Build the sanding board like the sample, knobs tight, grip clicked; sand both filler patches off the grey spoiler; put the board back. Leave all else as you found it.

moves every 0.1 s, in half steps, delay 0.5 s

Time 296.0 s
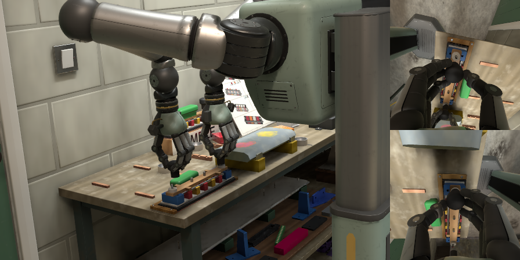C515 R509627659503600498586496449031t500476645i523519646m500525647r477516646e549522711 L477621617503600500415502552032t500523645i523485645m500474647r477486645e437519560

hold
L501500497
L498502494501500502500
L497504492
L497506492m500515496
L496506493501500502500
L495504492
L496504491501500502500
L497506492
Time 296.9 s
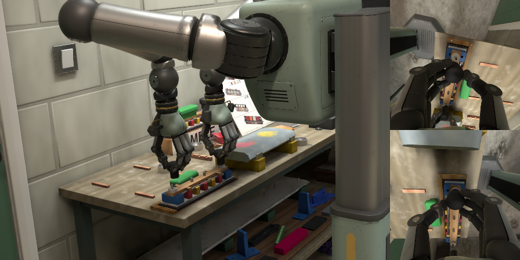C515 R509627659503600498586496449030t500476645i523519646m500525647r477515645e549522711 L476622616502600501415502553032t500523645i523485645m500474647r477486645e437519560

L498506494501500502500
L499506496
L501508497
L502510499
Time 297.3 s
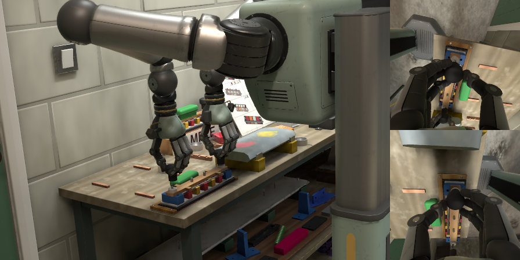C515 R509627659503600498586496449030t500476645i523519646m500525647r477515645e549522711 L475623615502600501415501552032t500523645i523485645m500474647r477486645e437520558

L502510499
L502510499
L501506497
L501502497
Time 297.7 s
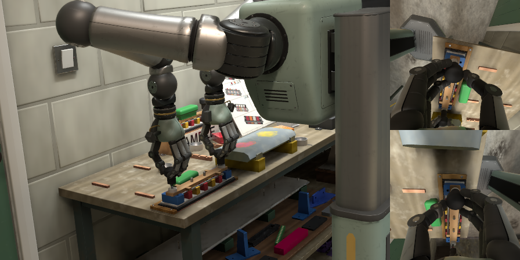C515 R509627659503600498586496449030t500476645i523519646m500525647r477515645e549522711 L474625614501600502415500552032t500523645i523485645m500474647r477486645e436521557

hold
hold
Rt500506499i500499500m500491498 L502498499501498502500t500493498i500499500m500511497
Rt500502499m500497499 Lt500498499i500499500m500504499
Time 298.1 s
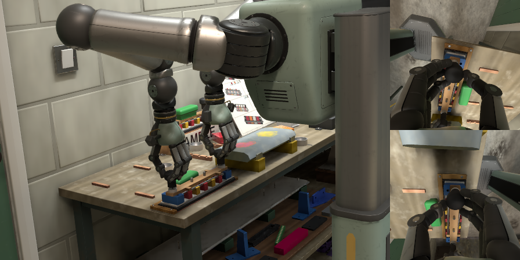C515 R509627659503600498586496449030t500476645i523519646m500525647r477515645e549522711 L474628614501600502415500553032t500523645i523485645m500474647r477486645e436523558

Rt500499500i500501500m500501500 L502498499500500500500t500501500m500499500
Rr500501500 L502498499500502500500r500499500
Rt500499500i500501500m500501500r500502500 Lt500501500i500499500m500499500r500498500
R503500501501496502500t500499500i500502500 L502498499500494500500t500501500i500498500r500498500
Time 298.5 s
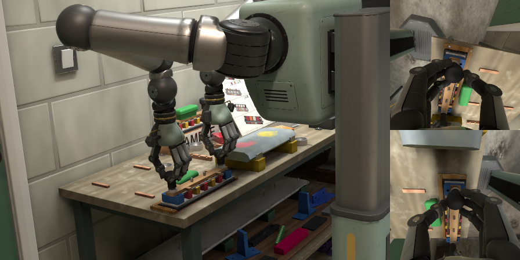C515 R509627659503600498586496449030t500476645i523519646m500525647r477515645e549522711 L474628614501600502415500552032t500523645i523485645m500474647r477486645e436523558

R503500501501470502500t500497500i500504500m500503500r500504500 L503498498498468501500t500503500i500496500m500497500r500496500
R504498499501438502500t500493500i500509500m500507500r500510501 L503498498498438501500t500506500i500490501m500494500r500490501e500502507
R504498499502412503500t500493500i500509500m500508499r500512501 L503498501499412498500t500507499i500488501r500488501
R506500501502394503500t500495500m500504500r500510501 L503498501499394498500i500490501r500489501
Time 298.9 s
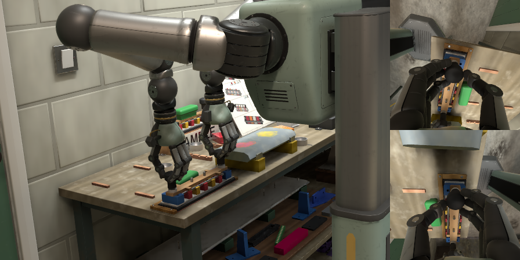C515 R509627659503600498586496449033t500475645i523520646m500526647r477516645e549522711 L474628614500600502415499552035t500525645i523485645m500472647r477485645e436523558

R504500499501386502500m500500499e499484496 L503498498499384498500t500503500m500499500e499512503
R504498499499386503500m500497500r500503500 L502498499499386498500t500501500i500497501m500501500
R504498499499386503500 L503498501499386498500m500502499e499508503
R504498502499386503500 L504498499499384498500m500503499e504486507
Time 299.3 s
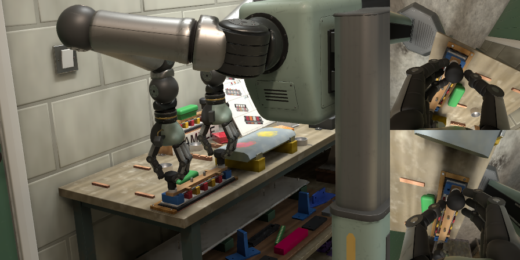C515 R509627659502600500599498487044t500470645i523527646m500532647r477524646e549520710 L474628614500600501401499514044t500530645i523476646m500468647r477477646e436524559

R503500501501384502500e499484496 L504498499500382500500i500499500m500502500
R503500498501384502500 L502498499500384500500
R502498499501384502500 L501498497500386500500
R502498499502390499500t500502500i500499500m500498500r500498500e495484492 L501500497500388500500t500498500i500502500m500502500r500501500e498514497
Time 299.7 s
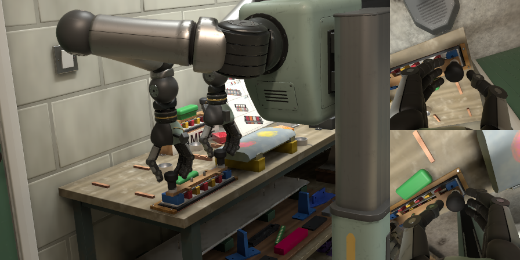C515 R510627659501600500582499558046t500468645i523530646m500532646r477530647e549518709 L474628614500600500418500443048t500532645i523471646m500467647r477470646e436526558

R502498496502404499500t500506500i500495500m500495500r500495500 L503498498500402500500t500495500i500506500m500505500r500504501
R504498495501422502500t500509500i500492500m500492500r500492500 L505498497500422500500t500491500i500509500m500508500r500508501
R505500497500454500500t500506500i500490500m500490500r500495500 L505498497500454500500t500490500i500505500m500510500r500510500
R503498498500484500500t500506500i500496500m500500499r500495500 L503498498500484500500t500495500i500505500m500502500r500506500
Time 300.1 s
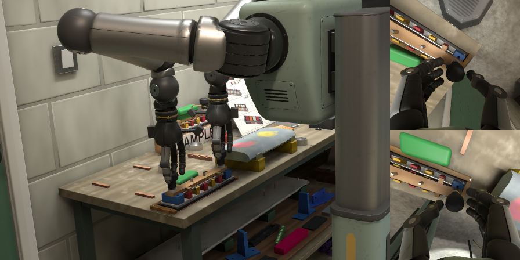C515 R510627660500600500499500600045t500468645i523530646m500531647r477530646e549514708 L475627614500600500501500400046t500532645i523469647m500469647r477470646e436526559

Rt500501499i500496500m500501499r500495500 Lt500499500i500501500r500501500
Rt500506498i500499500m500496499r500498500 Lt500494498i500503499m500505498r500502499
R502500499500506500500t500511496i500496499m500491498r500496499 L502500499500506500500t500488496i500505498m500509497r500505498
R502500499500530500500t500516495i500494498m500488498r500495498 L501500497500530500500t500484495i500507498m500511497r500507498
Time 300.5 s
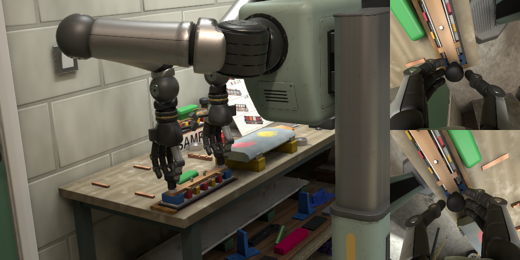C515 R510627659500600500447500585035t500473645i523525646m500527647r477525646e548512707 L475627614500600500553500415036t500527645i523476647m500474647r477475647e435528558

R501498497500560500500i500495498e499506503 L501498497500560500500e500490500
R499498498500588500500i500496498m500486497r500496498 L499498498500588500500t500486495i500505499m500514497r500504499
R498498501498606501500t500514495i500497499m500484496r500497499 L499498498500604500500t500486495i500504499m500517496r500504499e501486502
R498498501498612501500 L500498500500610500500
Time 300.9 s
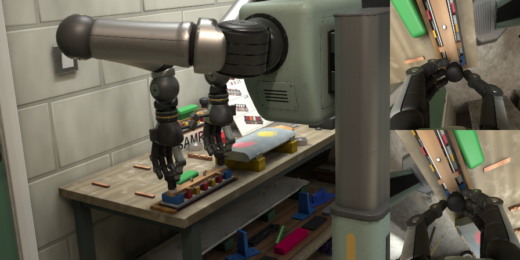C515 R510627659500600500446500584032t500476644i523520646m500527647r477520646e548512707 L475627614500600500554500416033t500524645i523479646m500474647r477480646e435528558

R500500500497614499500e503514505 L500498500500614500500e503486505
R500498500497614499500 L500498500501614502500
R501498502497612499500 L501498502501614502500e504486507
R501500502500614500500 L501498502500616500500
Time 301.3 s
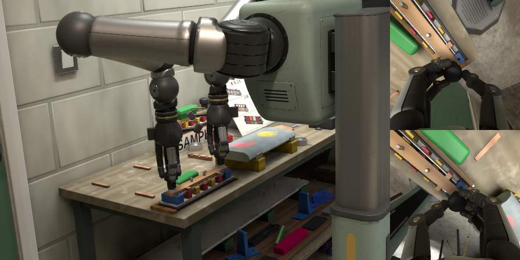C515 R510627659500600500492500600031t500479644i523516644m500527647r477516644e548513707 L475627613500600500508500400032t500521644i523485644m500472647r477485645e436527558

R501498502500614500500 L501498502500614500500e505486508
R504498502498614501500 L502498503500612500500
R504500502498614501500e507514507 L504498502501612502500
R505500504498612501500 L504498502501614502500
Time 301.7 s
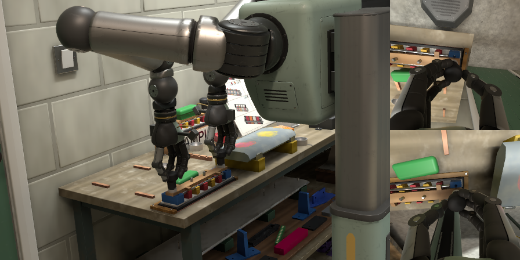C515 R509627659500600500576500565031t500478644i523516644m500527647r477514644e549517709 L474627614500600500424500435031t500521644i523486644m500472647r477485645e436523559

R506498501498612501500 L504498502501614502500e509480513
R506500501497614499500 L506500501501614502500
R507500503497614499500 L506500501501612502500
R506500501500612500500e503512505 L506500501500612500500
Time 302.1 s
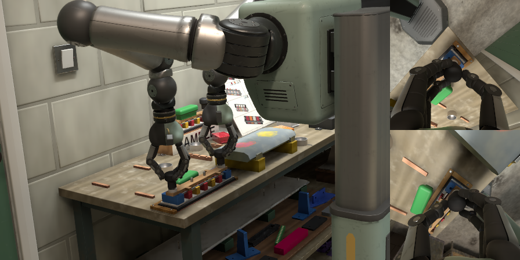C515 R509627660500600500600500496031t500478644i523515644m500527647r477514644e550520711 L474628614501600500400501503031t500521644i523486644m500472647r477485645e437521560

R507500500500612500500 L506500498500614500500
R506500498500614500500 L506498498501614502500e508484512
R506500498500614500500e503510505 L505498497501612502500
R505498497498612501500e497488495 L505500497501612502500
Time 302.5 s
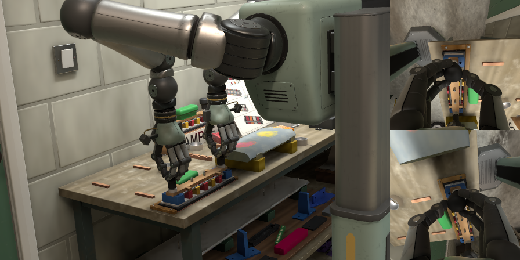C515 R509627660500600499563499422031t500478644i523515644m500527647r477514644e551523712 L474628615500600500437500577031t500521644i523486644m500473647r477485645e438517561

R505498497497612499500e501486497 L505498497503614501500
R502500496499614498500 L502498496502616499500e509482506
R502498496500614500500 L502498496500614500500
R502500496500614500500 L501500494501612502500
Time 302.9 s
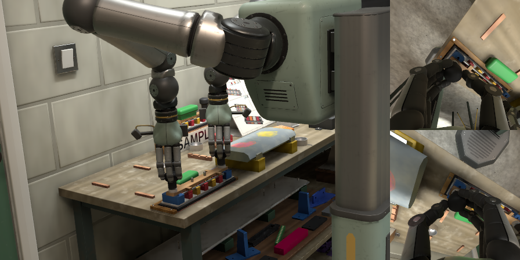C515 R510627661500600500484500401031t500479644i523515644m500527647r477514644e552526713 L475628615500600500515500599031t500521644i523487644m500473647r477486645e439514564

R502500496498610501500t500510497m500487497e501512502 L502498496502610499500t500490497m500514497e507484503
R501498497500596500500t500503499i500499500m500495499 L502498496502596499500t500497499m500505499r500501500
R501500497500578500500t500499500i500501500m500501500 L501500497500576500500t500501500i500499500m500499500r500499500
R499500498499546498500r500501500 L501500497500546500500
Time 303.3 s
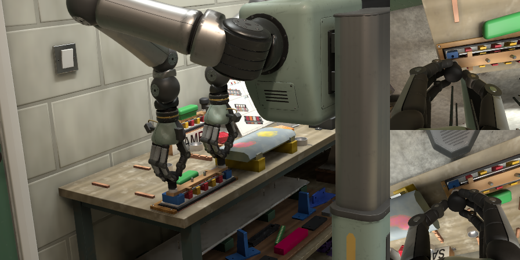C515 R511627660500600500416500446031t500479644i523515644m500527647r477514644e552525713 L475628615500600500584500554031t500522644i523487644m500473647r477486645e441510565

R500500500500518500500t500499500i500502500m500501500r500502500 L500498500500518500500t500501500i500498500m500499500r500498500
Rm500501500 Li500498500m500499500
R497498499500494500500t500497500i500504500m500503500r500504500 L497498499500494500500t500503500i500496500m500497500r500496500
R497498499500468500500t500492500i500512501m500506500r500510501 L497500499500468500500t500507500i500490501m500494500r500489501
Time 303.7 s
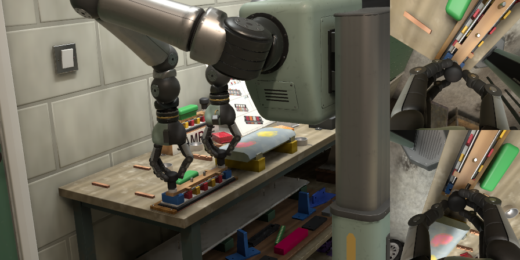C515 R511627660500600500402500519032t500478645i523516645m500528647r477514644e552528713 L475628614500600500598500482033t500522645i523487644m500472647r477485645e443507566

R497498499500438500500t500490500i500513502r500512502 L499500498500438500500t500510500i500487502r500487501
R500500500501412502500m500502500r500511502e498486497 L500500500500412500500i500489502m500497500e494512494
R502498499501396502500t500496500 L502498499500396500500t500504500m500500499r500494501
R503498498503386501500t500499500m500498499 L503498498500388500500t500501500i500496501m500502500r500497501
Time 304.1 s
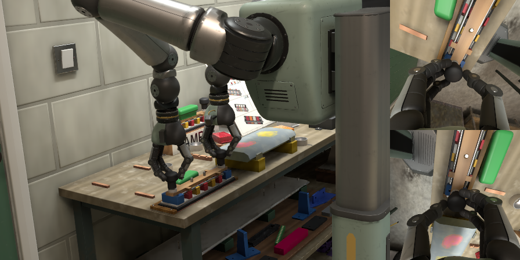C515 R511627660500600500405500531036t500476645i523517644m500530647r477516644e552529713 L475628614500600500595500470037t500525645i523484644m500470647r477483645e443506567

R503498498502386499500t500501500m500497499r500502500e495488496 L503498498500388500500t500499500m500503499
R502500499502388499500 L502500499500388500500m500503500r500499500
R499498498500388500500m500498500e497486495 L499500498500386500500e494514494
R501498497500388500500 L502500499500386500500
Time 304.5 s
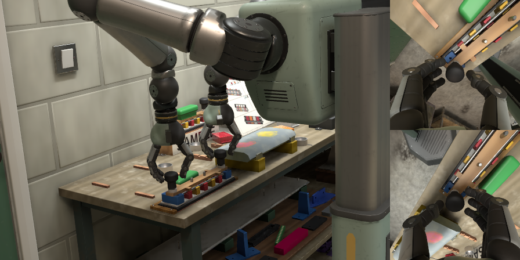C515 R510628660500600500402500482049t500468645i523529646m500534647r477527646e552527713 L474628614500600500598500519050t500533645i523472646m500466647r477472646e442508566

R503498498501388502500 L502498499500388500500
R502498499501388502500e497484495 L502498499500388500500
R502498499503388501500 L502498499500388500500
R502500499503386501500 L502498499499388498500e496514498
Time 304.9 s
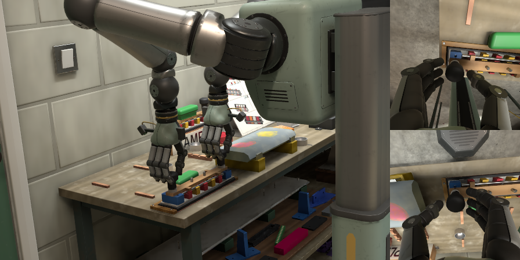C515 R510627660500600500458500409046t500468645i523530646m500531646r477530646e551524712 L475628614500600500541500591046t500533645i523470647m500469647r477470647e440512563

R502500499503386501500 L502500499499386498500
R502498499500386500500e495486492 L502500499500386500500
R502498499500386500500 L502498499500386500500
R502498499501386502500 L502498499500386500500e496514498
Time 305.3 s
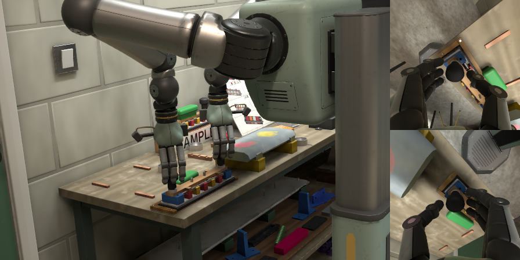C515 R510627660500600500529500404045t500468645i523530646m500531646r477530646e551521711 L475628614500600500470500595046t500532645i523470647m500469647r477470647e439515562

R502498496501388502500 L502500499500386500500
R503500498503386501500e495482492 L502498499500386500500
R502500499503386501500 L502498499499388498500e498512497
R502498499501384502500 L502498499499386498500
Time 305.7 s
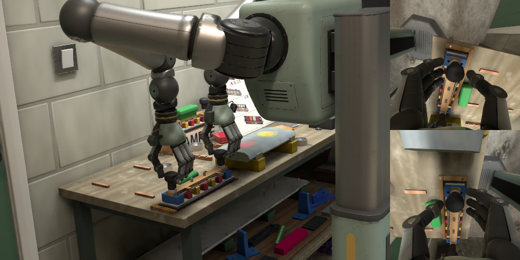C515 R510627660500600500595500469045t500468645i523530646m500530646r477530646e550517710 L475628614500600500405500531046t500532645i523470647m500469647r477470646e437520561

R502498499500386500500 L502498499500384500500
R502498499502386499500e493484490 L502500499500386500500e496514498
R502498499503386501500 L501500497500386500500
R501498497501386502500 L501498497500386500500
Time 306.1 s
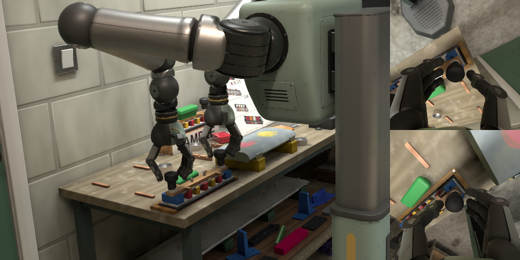C515 R510628660500600500591500541045t500468645i523530646m500530646r477530646e549515709 L475628614500600500409500459046t500532645i523470647m500469647r477470646e437522560

R502498499501390502500t500501500i500499500m500499500r500499500e495484489 L503498498500390500500t500498500i500502500m500502500r500502500e497512499
R503500498500402500500t500505500i500495500m500495500r500496500 L503500498500402500500t500495500i500506500m500505500r500505500
R506500494500424500500t500508500i500492500m500492500r500492500 L505498497500424500500t500491500i500509500m500509500r500508500
R504498495500456500500t500511500i500490500m500490500r500490500 L505498497500456500500t500490500i500505500m500507500
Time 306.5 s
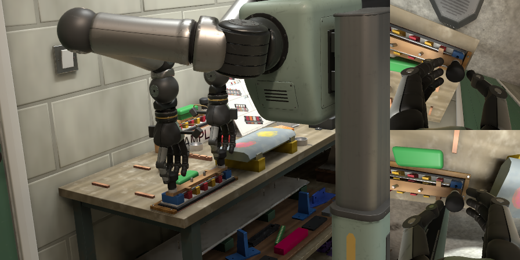C515 R510627660500600500529500596045t500468645i523530646m500530646r477530646e548511707 L475628614500600500471500404046t500532645i523470647m500469647r477470646e436525559

R503498498500484500500t500503499i500500499m500499500r500500501 L503500498500484500500t500495500i500505500m500501500r500505500
Rt500505498i500500499m500498499r500500499 Lt500501500i500504500r500505500
Rt500510496i500498499m500494498r500498499 Lt500494498i500503499m500505498r500502499
R502498499500506500500t500511496i500496499m500492498r500496498 L502498499500506500500t500488496i500505498m500509498r500504499
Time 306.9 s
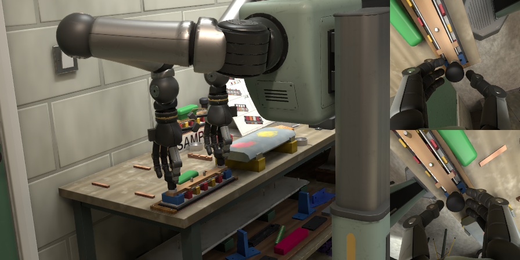C515 R510627660500600500456500590041t500470645i523528646m500528646r477528646e547508705 L475628614500600500545500411040t500530645i523473647m500472647r477472646e435527558

R499498498500532500500t500513496i500493499m500489497r500493499 L501498497500532500500t500483494i500506497m500511497r500505498
R499498498500560500500i500494499m500488497 L499498498500560500500i500505498e501488502
R499498498500588500500m500487497 L499498498500588500500i500504499m500514497r500504499
R500498500500604500500t500512497i500497500m500486497r500497500e505512508 L500498500500604500500m500516496r500503499
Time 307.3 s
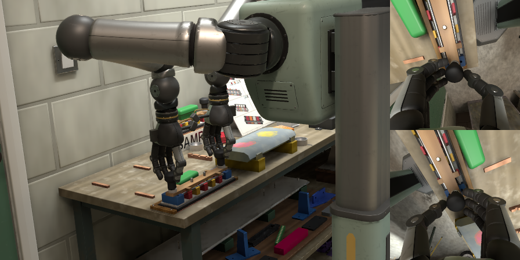C515 R511627659500600500444500583033t500475644i523524646m500527647r477524646e547507704 L475628614500600500556500417035t500526645i523479647m500474647r477479646e435528558

R500498500498612501500i500497500m500485497 L500498500500612500500t500487496i500502500e504488502
R498498501498614501500t500513496 L500498500501614502500r500503499
R498498501499614498500i500496499m500484496r500498500 L501498502501614502500e504482507
R499500503499614498500 L501498502500614500500
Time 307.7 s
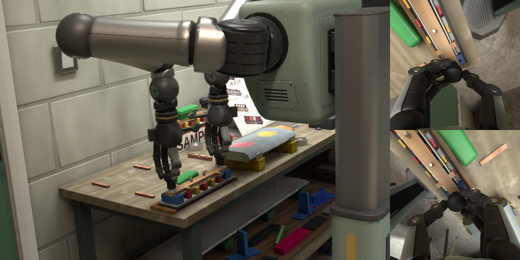C515 R510627659500600500481500598031t500478643i523517645m500527647r477517645e546509705 L475628613500600500519500402031t500522644i523485644m500473647r477483645e435527558

R501500502498614501500e503516508 L501498502498616501500
R501498502498614501500 L501498502498614501500
R504500502497612499500 L502498503501612502500
R504500502499614498500e505516508 L504498502501612502500e504486507
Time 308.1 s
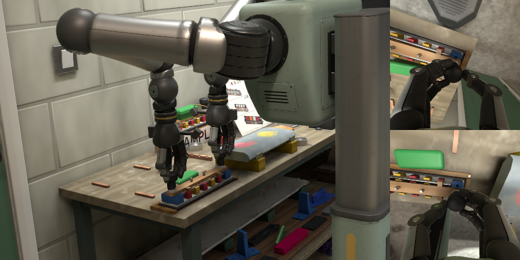C515 R510627659500600500552500586031t500478644i523516645m500527647r477515645e548512707 L474628613500600501449500414031t500522644i523487644m500473647r477484645e436525558

R504500502500614500500 L504498502500614500500
R507500503500614500500 L506498501500616500500
R507500503498614501500e508516509 L506498501501614502500e507484510
R508500502497614499500 L506498501501612502500
